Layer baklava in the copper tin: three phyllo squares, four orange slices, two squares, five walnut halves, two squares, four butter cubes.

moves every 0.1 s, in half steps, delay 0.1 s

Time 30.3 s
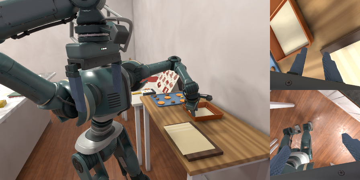C519 R479534335500600500448501415110e407499337 L584615462529588539448548430034e565547513

L445498401502498499500
L443498402502496499500e523494380
L443498402e509478373
L445498401502498499500e500480378
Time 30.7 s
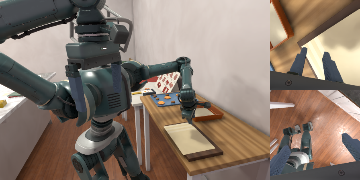C519 R479534335500600500448501414110e407499337 L572615441529586541450550430034e572546488

L445498401502498499500e489480379
L445498401502498499500e476480376
L446496402502498499500e468492382
L445496401502498499500e460490391
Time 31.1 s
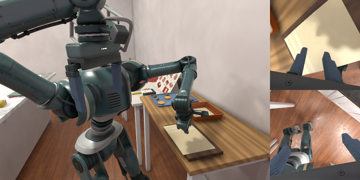C519 R479534335500600500448501415110e407499337 L560614419529585543451552430034e570541461

L444498404502498499500e450486394
L447506407500498497500
L454520419
L479540461500498500500
